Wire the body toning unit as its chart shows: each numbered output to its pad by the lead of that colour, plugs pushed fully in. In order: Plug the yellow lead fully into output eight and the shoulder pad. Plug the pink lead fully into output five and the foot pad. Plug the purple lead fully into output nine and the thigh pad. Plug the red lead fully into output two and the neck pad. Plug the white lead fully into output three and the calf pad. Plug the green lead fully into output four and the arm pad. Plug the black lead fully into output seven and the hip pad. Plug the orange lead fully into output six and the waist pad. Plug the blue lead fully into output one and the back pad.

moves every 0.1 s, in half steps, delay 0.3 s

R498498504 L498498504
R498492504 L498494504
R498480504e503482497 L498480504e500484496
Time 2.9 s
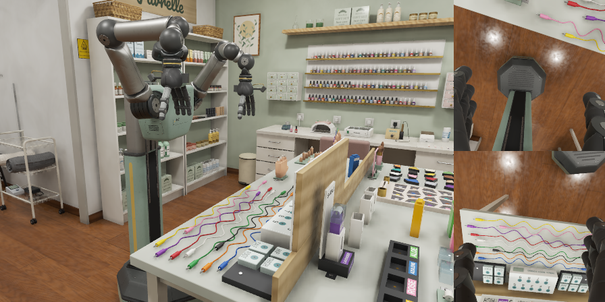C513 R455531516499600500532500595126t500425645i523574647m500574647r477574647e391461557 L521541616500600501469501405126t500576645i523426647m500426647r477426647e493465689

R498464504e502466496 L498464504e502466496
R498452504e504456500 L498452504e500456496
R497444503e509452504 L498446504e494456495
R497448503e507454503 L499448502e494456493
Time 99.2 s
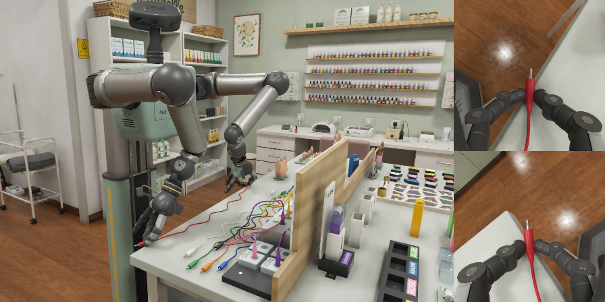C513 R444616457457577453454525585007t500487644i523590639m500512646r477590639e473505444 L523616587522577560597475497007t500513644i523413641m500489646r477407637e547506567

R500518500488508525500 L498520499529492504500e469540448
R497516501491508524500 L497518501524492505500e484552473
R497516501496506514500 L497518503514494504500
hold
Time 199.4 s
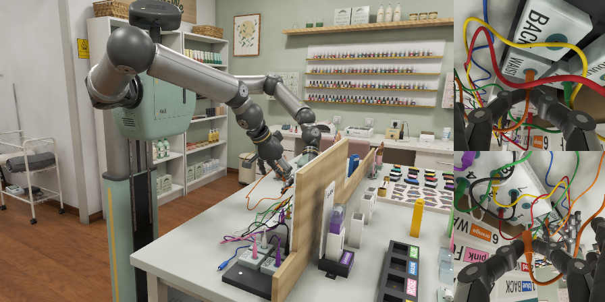C513 R545574486549581532449498586005t500486645i523578645m500509646r477578645e448487428 L575602521485580442598503480001t500508644i523412640m500490646r477416643e552508622

hold
R504500502 L495522506t500486493i500498498m500524488r500500499
R506500505 L496514505t500496497i500492494m500512494r500489494
R508500506 L498506505t500507500i500485489m500498499r500481489
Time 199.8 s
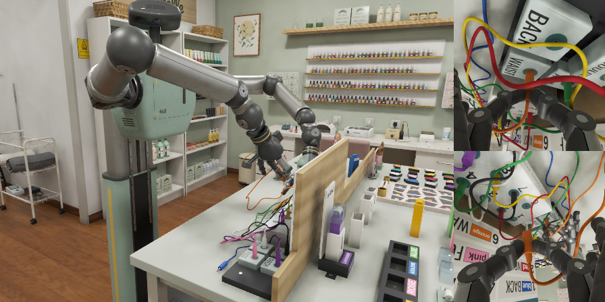C513 R545574486549581532449498586005t500486645i523578645m500509646r477578645e448487428 L575602521485580442598503480001t500508644i523413641m500490646r477420644e551508622

R510500507 L499496511t500510501i500484488m500492500r500485491
R513498510 L506484520t500511501i500488490m500491501r500487491
R513498515 L513472524i500493494m500492501r500490492
R513500515 L521468525m500497500r500491492
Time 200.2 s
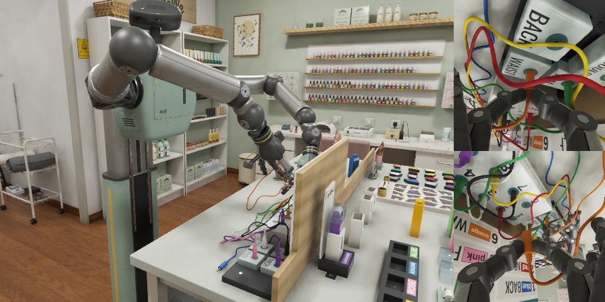C513 R546575486549581532449498586005t500486645i523578645m500509646r477578645e450487429 L574602522485581443598504480005t500511644i523407638m500489646r477408638e551507622

R516502514501500498500 L531466523t500503500i500498498r500494494
R522504514 L541464521m500501500r500496496
R525504513 L545462521t500499500r500495495
R522506514 L532464526508506497500r500496497
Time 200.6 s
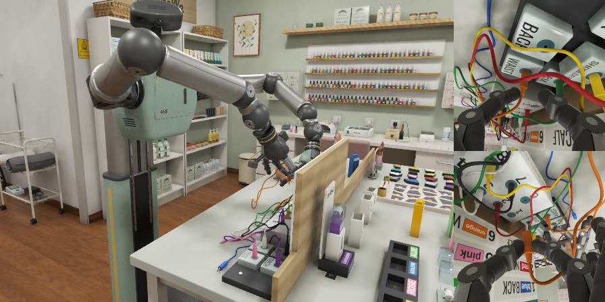C513 R550575489549581532449498586005t500486645i523578645m500509646r477578645e454488431 L579597527485581443598504480021t500520645i523398629m500481647r477398630e550504626

R518512515500500500500 L504470530519512491500r500499499
R512516512 L477474531526516487500r500501501
R506518505 L464480532528518487500
R501520503 L460486530531518486500e499472482
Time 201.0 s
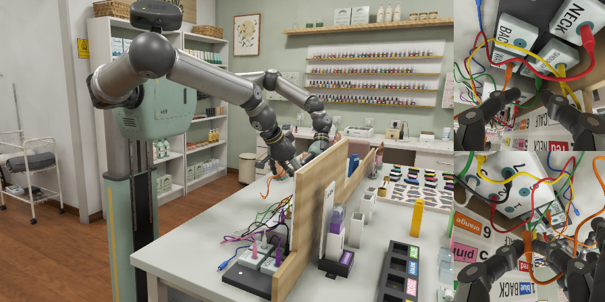C513 R555576492549581532448498586005t500486645i523578645m500509646r477578645e458489433 L587590532485582445598504479021t500520645i523398629m500482647r477396628e550501626

R500520500 L460486530531518486500e501480478
R498520499 L462490531530518487500e501480478
R498520499 L463494529530516487500
R496522500e507512503 L463504529530516487500
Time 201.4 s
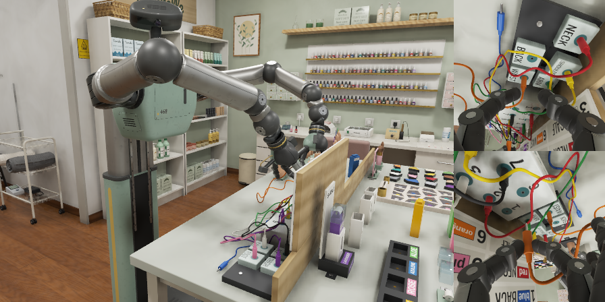C513 R558581494549581532448498586005t500486645i523578645m500509646r477578645e461493435 L580586540489594468594499465020t500520645i523397629m500482647r477397629e549492623

R496520498e507512503 L462518531530518487500
R498518499e507512503 L467536524523514488500
R498518499e507512503 L478552514514508493500e512528473
R497520501 L488560508508504497500e515548481
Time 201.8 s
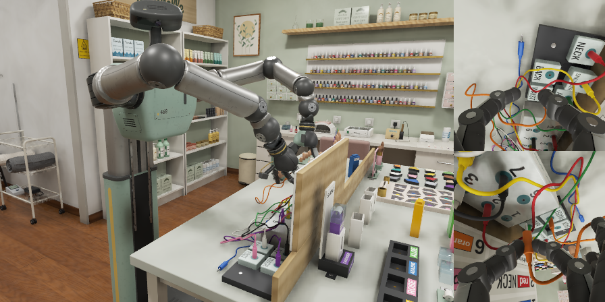C513 R558585494549581532448498586005t500486645i523578645m500509646r477578645e462494436 L574586547495599487589499455020t500520645i523397629m500482647r477397629e549488619

R497518501 L496560505e513544482
R497514501 L497558501
R497508501 L496550500
R496506500 L496534498
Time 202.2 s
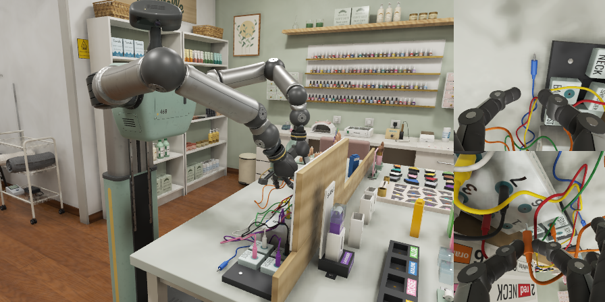C513 R558590494549581532448498586005t500486645i523578645m500509646r477578645e463497436 L569598551500600500585500448020t500519645i523397629m500482647r477397629e551494614

L498514499
hold
L497498501
hold
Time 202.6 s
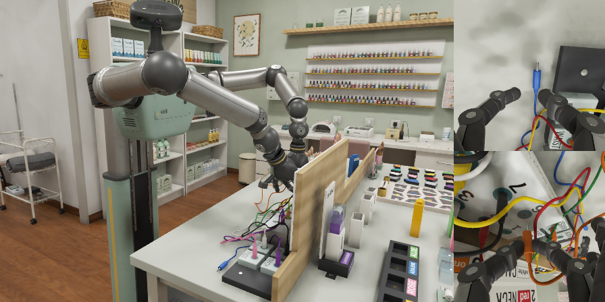C513 R558593494549581532448498586005t500486645i523578645m500509646r477578645e464498436 L569607551500600500585500448020t500519645i523397629m500482647r477397629e553498612

hold
R499508497
R502516496501500503500
R503518499
R504512502
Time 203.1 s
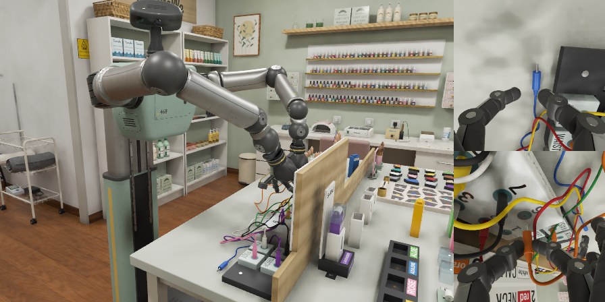C513 R558593494549581532448498586005t500486645i523578645m500509646r477578645e464499436 L569608551500600500585500448020t500519645i523397629m500482647r477397629e552498612

R503508503
R505506504
R503504503
R499502502
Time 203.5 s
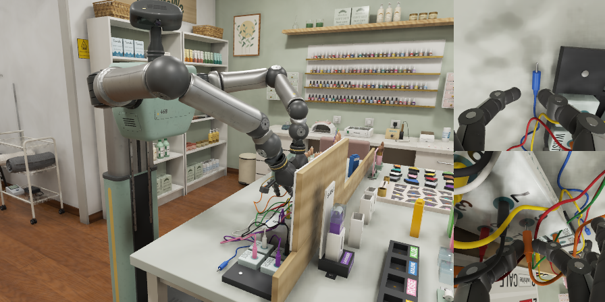C513 R559597494548581532448497586005t500486645i523578645m500509646r477578645e465501437 L569608551500600500585500448020t500519645i523397629m500482647r477397629e552498613

R496504498
R496508498
R496512498
R497514497
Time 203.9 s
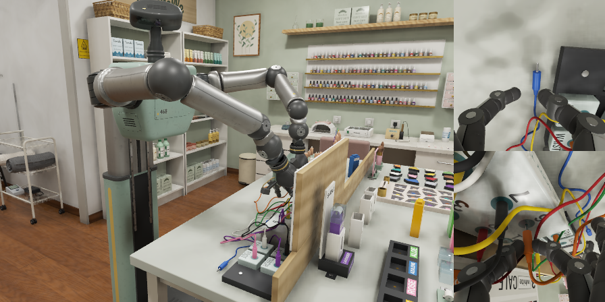C513 R560597494548581532448497586005t500486645i523578645m500509646r477578645e466502438 L569607551500600500585500448020t500519645i523397629m500482647r477397629e552498613

R495512496
hold
hold
hold
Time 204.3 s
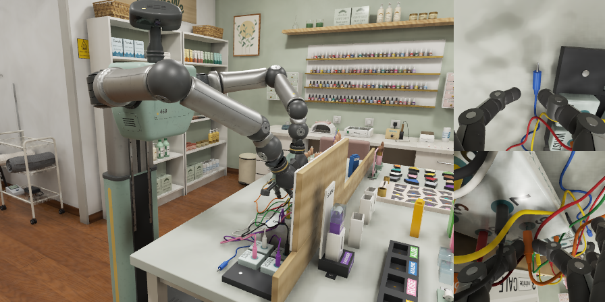C513 R559599494549581533448497585005t500486644i523578645m500509646r477578645e466503437 L569608551500600500585500448020t500519645i523397629m500482647r477397629e552498612

Rt500523488i500502499m500468479r500502499
R498502499t500513494i500512494m500482490r500511494
R498494499t500501499i500520488m500499499r500518489
R497484501t500496501i500517490m500506501r500521486
R499476502i500511492m500506501r500516489
R497472501t500496500i500507494m500506500r500508494
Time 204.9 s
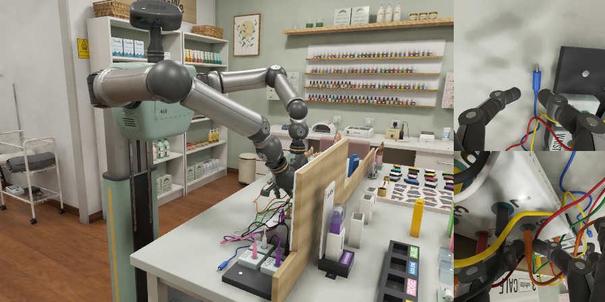C513 R559599494548581532448497586006t500486644i523588640m500510646r477587641e466503438 L569608551500600500585500448020t500519645i523397629m500482647r477397629e552498612

R496484500t500498500i500504497m500503500r500504497
Rm500501500
Ri500504496m500499500
Rt500502500i500503497m500498500
